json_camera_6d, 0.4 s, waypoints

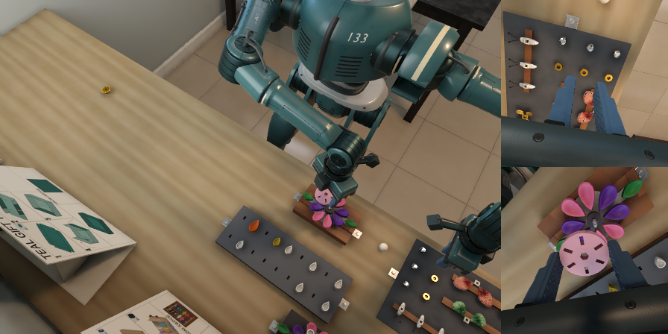R 195 67 928, -1 50 87, 46 77 -44, 54. L 440 203 816, -1 50 87, 58 -70 41, 23. Base. Camera 962, 1 -50 -87
{"right": {"position": [0.195, 0.067, 0.928], "rotation": [0.889, -0.391, 0.239, 0.458, 0.775, -0.436], "gripper": 0.054}, "left": {"position": [0.440, 0.203, 0.816], "rotation": [-0.813, -0.508, 0.285, 0.583, -0.702, 0.410], "gripper": 0.023}, "base": [0.000, 0.000, 0.000]}

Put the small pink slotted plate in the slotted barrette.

{"right": {"position": [0.214, 0.084, 0.932], "rotation": [0.881, -0.403, 0.249, 0.473, 0.765, -0.436], "gripper": 0.048}, "left": {"position": [0.440, 0.203, 0.816], "rotation": [-0.813, -0.509, 0.284, 0.583, -0.702, 0.410], "gripper": 0.023}, "base": [0.000, 0.000, 0.000]}
